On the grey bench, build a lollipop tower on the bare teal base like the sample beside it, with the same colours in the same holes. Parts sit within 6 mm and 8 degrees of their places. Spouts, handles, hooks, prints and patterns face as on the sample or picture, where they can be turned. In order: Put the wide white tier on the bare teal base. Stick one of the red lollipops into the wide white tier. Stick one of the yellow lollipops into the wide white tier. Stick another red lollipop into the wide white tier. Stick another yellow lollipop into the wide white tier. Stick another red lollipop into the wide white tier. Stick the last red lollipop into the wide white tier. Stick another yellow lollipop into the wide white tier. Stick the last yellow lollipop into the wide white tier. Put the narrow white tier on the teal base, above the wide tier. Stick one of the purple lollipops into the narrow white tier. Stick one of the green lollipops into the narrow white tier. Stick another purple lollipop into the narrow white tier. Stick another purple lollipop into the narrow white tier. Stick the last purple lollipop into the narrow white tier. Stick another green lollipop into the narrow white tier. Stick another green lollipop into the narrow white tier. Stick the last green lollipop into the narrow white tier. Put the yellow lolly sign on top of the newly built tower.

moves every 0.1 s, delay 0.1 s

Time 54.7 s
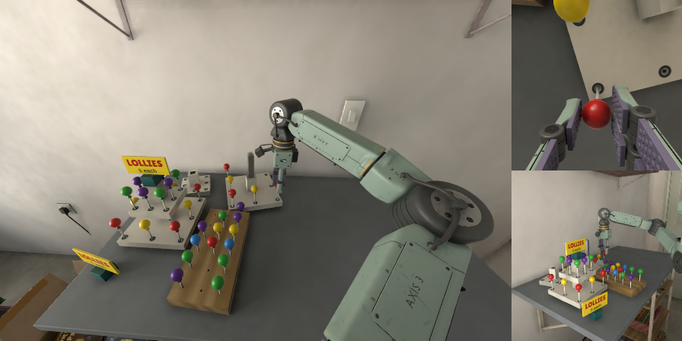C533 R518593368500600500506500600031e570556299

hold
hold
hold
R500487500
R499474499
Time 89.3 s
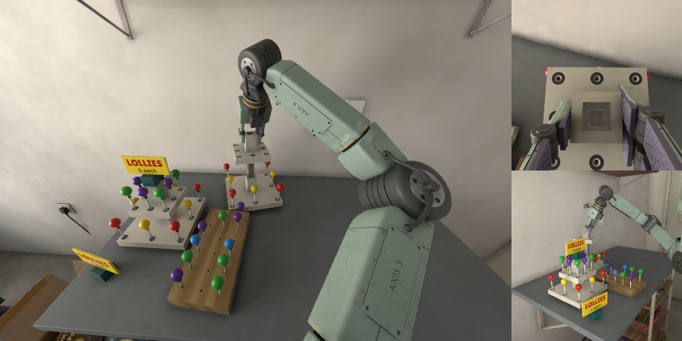C533 R493557385489586550598500521037e560550306

R500538500
R501540500
R500533500
R500524499
R500516499e504513501
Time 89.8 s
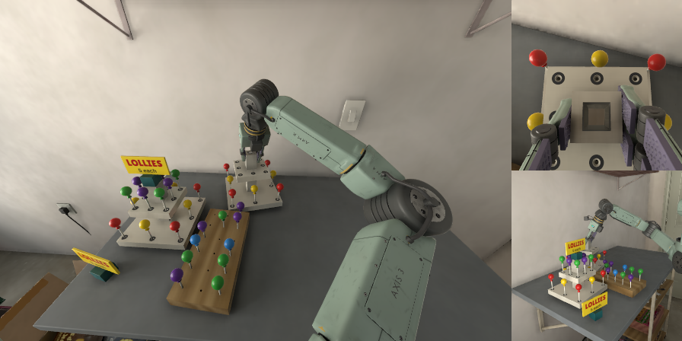C533 R493575385489586550598500521037e565560306

R500511499e502509501
hold
R500501499
R500500500
hold
R500501500500500500512
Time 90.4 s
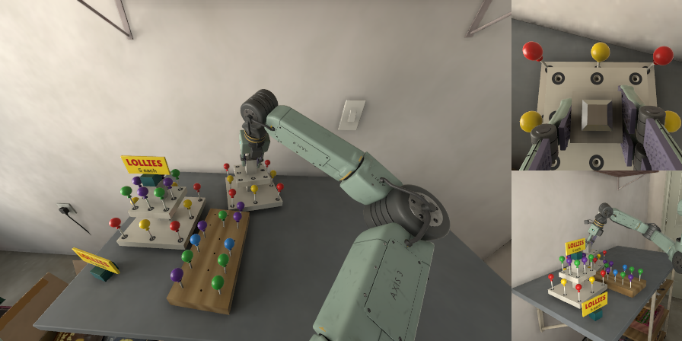C533 R493579385489586549598501521037e566563306

hold
hold
hold
hold
hold
R501488498
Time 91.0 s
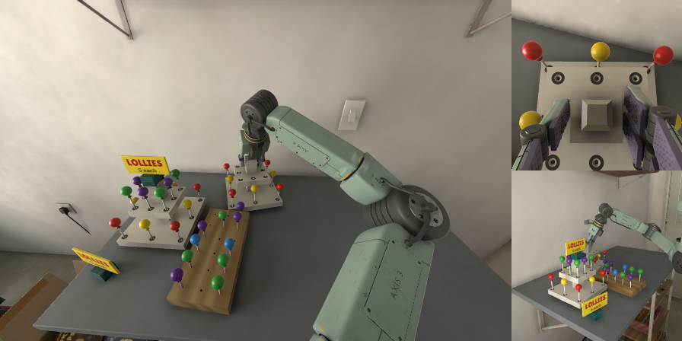C533 R493579385489586550598501521049e566563306

R501474496
R501462493500500499500
R500459489499500498485
R496468479497496494500
R491482468495492489500
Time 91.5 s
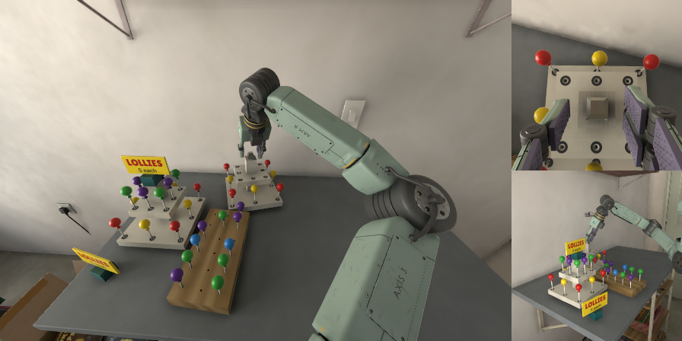C533 R493566382490587549598500521049e564555305

R486498459492489484500e488481501
R483511455490487482500e486485505
R482520453488485481500
R483526453487485482500
R486531457486486483500
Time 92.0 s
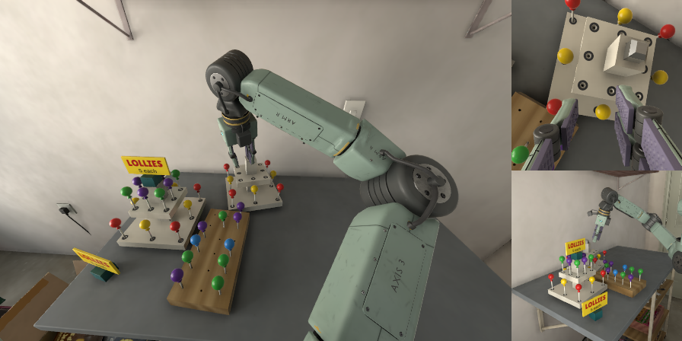C533 R487566362505593536589479541034e558547305

R489536463487487485500
R494538474489490489500
R498537484492493493500e499506504
R502529494e503501498
R503519499498499499500e504497495
